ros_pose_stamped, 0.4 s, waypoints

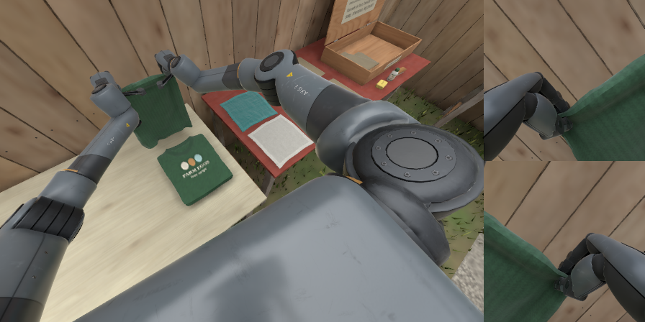R 856 -94 1194, 54 8 -84, 83 11 54, 3, tips 17 31 123, 24 51 125, 6 51 126, -13 48 121. L 832 109 1196, 54 8 -84, -83 -11 -55, 2, tips 13 -31 123, 24 -49 124, 6 -51 127, -13 -49 122. Base. Camera 108 -33 1651, 42 -24 -87, -50 -87 0
right_pose: {position: {x: 0.8561, y: -0.0936, z: 1.1936}, orientation: {x: 0.630, y: 0.723, z: 0.215, w: 0.185}}
right_gripper: {position: 0.0032}
right_thumb: {thumb_x: 0.0172, thumb_y: 0.0309, thumb_z: 0.1235}
right_index: {index_x: 0.0238, index_y: 0.0507, index_z: 0.1249}
right_middle: {middle_x: 0.0056, middle_y: 0.0505, middle_z: 0.1258}
right_ring: {ring_x: -0.0127, ring_y: 0.0482, ring_z: 0.1213}
left_pose: {position: {x: 0.8323, y: 0.1087, z: 1.1964}, orientation: {x: -0.723, y: 0.629, z: -0.187, w: 0.217}}
left_gripper: {position: 0.0025}
left_thumb: {thumb_x: 0.0128, thumb_y: -0.0310, thumb_z: 0.1234}
left_index: {index_x: 0.0236, index_y: -0.0486, index_z: 0.1243}
left_middle: {middle_x: 0.0056, middle_y: -0.0514, middle_z: 0.1269}
left_ring: {ring_x: -0.0127, ring_y: -0.0489, ring_z: 0.1216}
base: {forward: 0.0000, left: 0.0000, turn_left: 0.000}

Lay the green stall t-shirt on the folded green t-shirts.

right_pose: {position: {x: 0.8349, y: -0.0978, z: 1.1431}, orientation: {x: 0.631, y: 0.721, z: 0.216, w: 0.188}}
right_gripper: {position: 0.0005}
right_thumb: {thumb_x: 0.0209, thumb_y: 0.0655, thumb_z: 0.1084}
right_index: {index_x: 0.0217, index_y: 0.0298, index_z: 0.1145}
right_middle: {middle_x: 0.0056, middle_y: 0.0376, middle_z: 0.1183}
right_ring: {ring_x: -0.0131, ring_y: 0.0470, ring_z: 0.1206}
left_pose: {position: {x: 0.8121, y: 0.1047, z: 1.1452}, orientation: {x: -0.722, y: 0.629, z: -0.188, w: 0.217}}
left_gripper: {position: 0.0002}
left_thumb: {thumb_x: 0.0205, thumb_y: -0.0666, thumb_z: 0.1085}
left_index: {index_x: 0.0217, index_y: -0.0289, index_z: 0.1147}
left_middle: {middle_x: 0.0056, middle_y: -0.0369, middle_z: 0.1187}
left_ring: {ring_x: -0.0131, ring_y: -0.0470, ring_z: 0.1206}
base: {forward: 0.0001, left: 0.0000, turn_left: 0.001}
